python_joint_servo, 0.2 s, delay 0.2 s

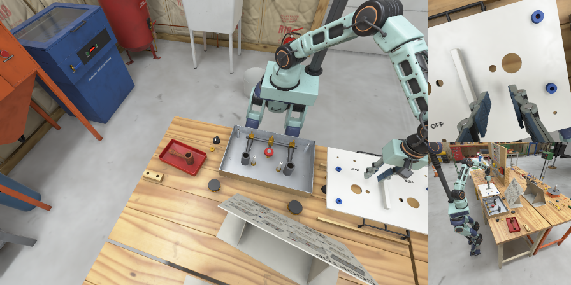R joints -50 41 -13 79 9 63 36, 464 380 980, -1 -2 -100, -1 -100 2, 34. Torso joints 371. Base. Camera 940 -48 1717, -52 -22 -82, -29 95 -6
arm.servo_j([-0.868, 0.712, -0.229, 1.373, 0.160, 1.092, 0.626])
arm.gripper.move(0.034)
torso.move(0.371)
base.move(0.000, 0.000, 0.000)

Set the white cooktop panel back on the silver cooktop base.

arm.servo_j([-0.903, 0.831, -0.213, 1.152, 0.165, 1.184, 0.704])
